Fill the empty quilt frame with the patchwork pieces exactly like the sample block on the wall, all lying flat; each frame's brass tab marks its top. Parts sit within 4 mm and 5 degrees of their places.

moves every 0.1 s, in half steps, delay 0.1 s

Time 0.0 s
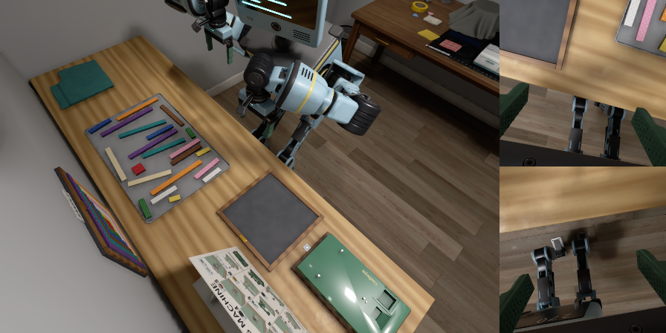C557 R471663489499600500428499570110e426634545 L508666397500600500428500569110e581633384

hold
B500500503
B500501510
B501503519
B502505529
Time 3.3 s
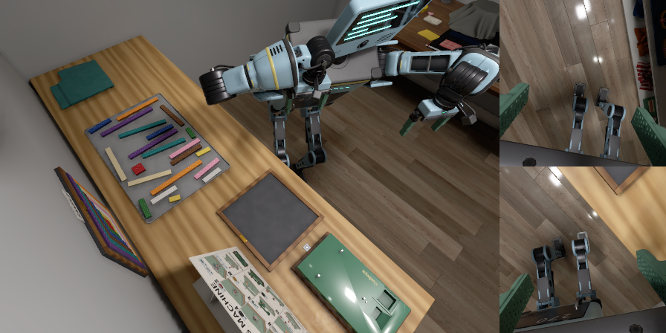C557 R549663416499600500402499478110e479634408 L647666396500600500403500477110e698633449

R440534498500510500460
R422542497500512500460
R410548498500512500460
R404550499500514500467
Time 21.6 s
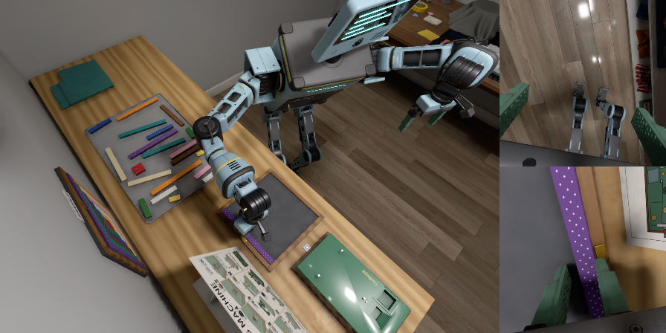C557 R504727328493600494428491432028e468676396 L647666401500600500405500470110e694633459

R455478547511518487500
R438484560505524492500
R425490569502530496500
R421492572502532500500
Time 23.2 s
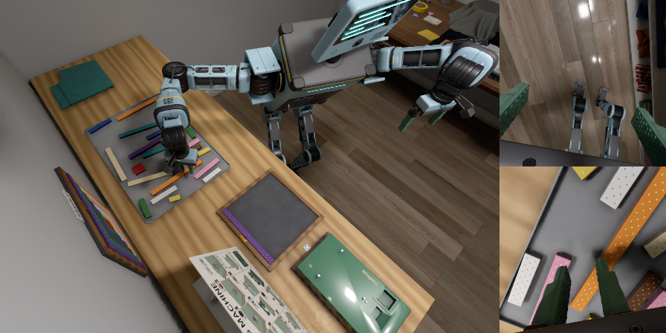C557 R439722390502600500401502516028e430669466 L647666401500600500405500470110e694633459

R417500576500532502500e505496580
R417498576500532500500e509498572
R417498576500532500500e511498569
R417498576500534500500e512496563
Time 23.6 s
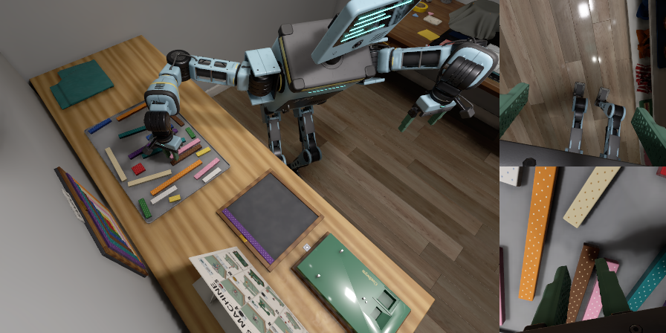C557 R421722407502600500408502539028e432669483 L647666401500600500405500470110e693634459

R417502576500532500500e512502551
R417506576502532500500e513502547
R419508576500532502500e513498541
R421510574500532502500e510500531
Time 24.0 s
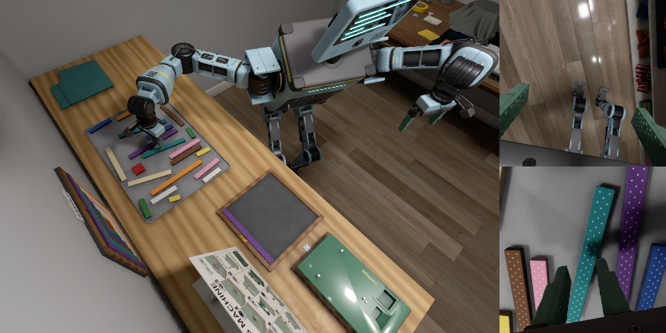C557 R406723421502600500418502558028e434669491 L647666401500600500405500470110e694633459

R432512565500528500500e508504524
R445514550500522500500e505504514
R464512531500514502500e500504504
R481510517502506502500
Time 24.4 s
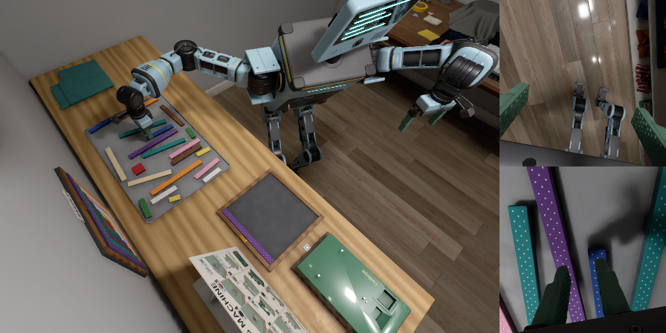C557 R392726434502600499431502573028e436670497 L647666401500600500405500470110e694633459

hold
R498502502
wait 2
B504502500
B513506499
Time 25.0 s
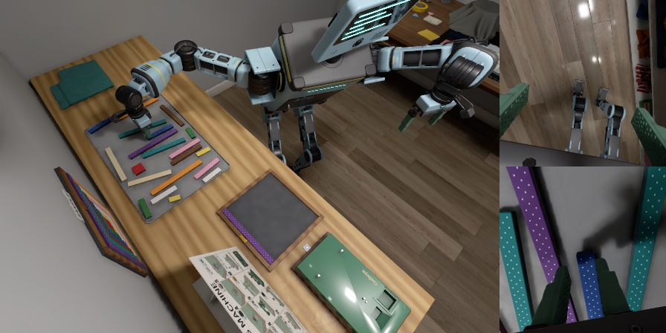C557 R391727435501600500432501573028e436670497 L647666401500600500405500470110e694633459

B523510499
B525511499
B516508499
hold
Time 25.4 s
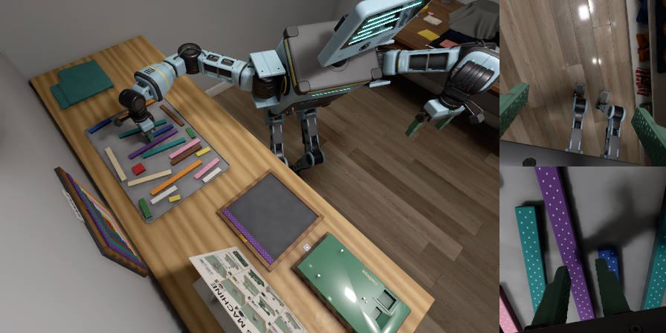C557 R398727428501600500432501573028e443670489 L654666393500600500405500470110e700633451

hold
hold
hold
hold
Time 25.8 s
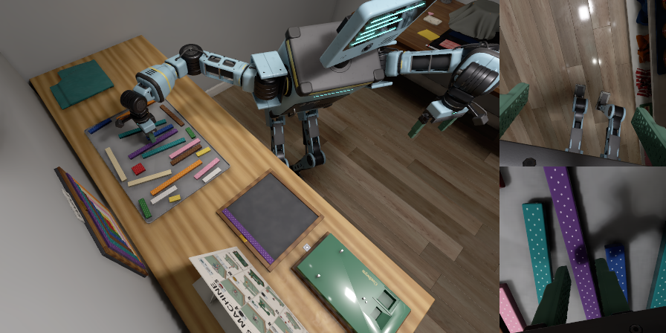C557 R397727429501600500432501573028e443670490 L653665394500600500405500470110e700633451

hold
hold
hold
hold
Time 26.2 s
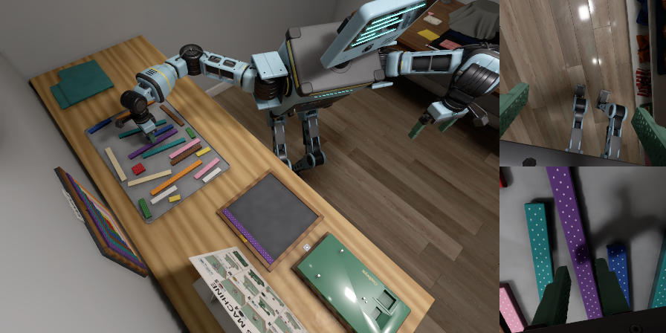C557 R398727429501600500432501573028e443670490 L653666394500600500405500470110e700633451

R502518500
R504536500
R504536500
R502526500
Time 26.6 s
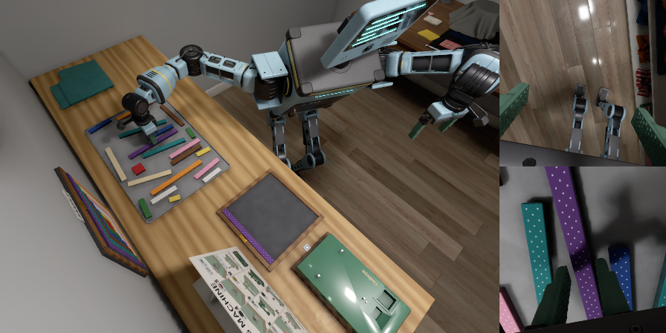C557 R398730429501600500432501573028e443671490 L653666394500600500405500470110e700633451

R500512500
hold
hold
R500500500500500500487
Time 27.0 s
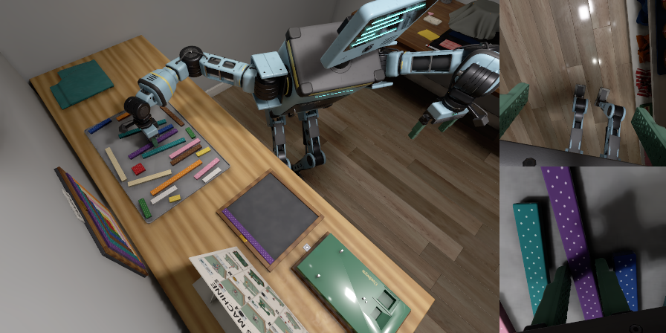C557 R398734429501600500432501573028e443672490 L653666394500600500405500470110e700633451

hold
hold
hold
R500498500500500500491
R500482500
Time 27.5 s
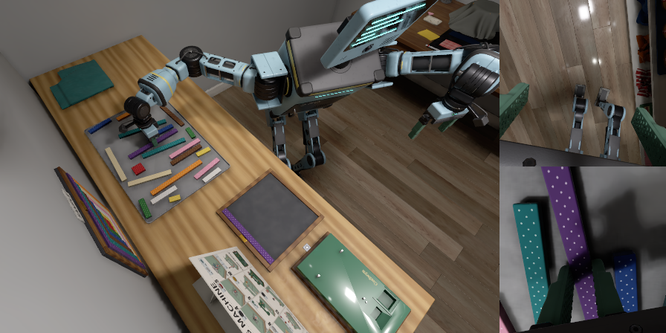C557 R398734429501600500432501573021e443672490 L653666394500600500405500470110e700633451

R504466498
R517458489
R535458478
R554464464e498492494
